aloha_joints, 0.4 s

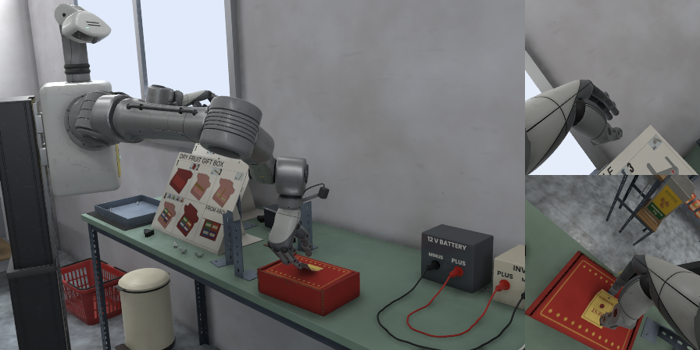R joints 64 74 -88 122 81 -72 -143, 521 -347 93, 42 20 -88, -80 -37 -47, 25, tips 12 11 135, 18 55 135, 7 49 68, -12 46 60. L joints -31 91 17 136 -1 -37 92, 537 429 393, 64 0 -77, -77 0 -64, 24, tips 15 -31 135, 25 -71 135, 7 -71 135, -11 -43 71. Torso joints 784. Base. Camera 19 -1554 613, 32 92 -22, 94 -33 -5
[-0.548, 1.582, 0.288, 2.374, -0.018, -0.645, 1.602, 0.23, 0.015, -0.031, 0.135, 0.025, -0.071, 0.135, 0.007, -0.071, 0.135, -0.011, -0.043, 0.071, 1.124, 1.297, -1.543, 2.134, 1.414, -1.259, -2.492, 0.24, 0.012, 0.011, 0.135, 0.018, 0.055, 0.135, 0.007, 0.049, 0.068, -0.012, 0.046, 0.060, 0.784, 0.000, 0.000, 0.000]

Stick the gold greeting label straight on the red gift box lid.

[-0.550, 1.581, 0.291, 2.374, -0.017, -0.645, 1.600, 0.23, 0.015, -0.031, 0.135, 0.025, -0.071, 0.135, 0.007, -0.071, 0.135, -0.011, -0.044, 0.070, 1.207, 1.156, -1.563, 1.961, 1.625, -1.487, -2.549, 0.23, 0.012, 0.012, 0.135, 0.018, 0.055, 0.135, 0.007, 0.049, 0.068, -0.012, 0.046, 0.060, 0.784, 0.000, 0.000, 0.000]
